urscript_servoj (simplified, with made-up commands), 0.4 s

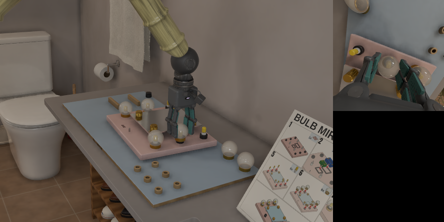R joints 138 14 -14 99 -1 -36 81, 731 -460 84, 0 1 -100, -98 17 0, 49. Torso joints 568. Camera -125 -1363 652, 61 70 -38, 76 -65 4
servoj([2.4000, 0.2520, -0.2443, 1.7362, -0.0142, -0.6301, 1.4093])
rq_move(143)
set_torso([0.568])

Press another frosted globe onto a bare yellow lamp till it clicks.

servoj([2.3723, 0.2575, -0.2396, 1.7311, -0.0106, -0.6088, 1.4057])
rq_move(164)
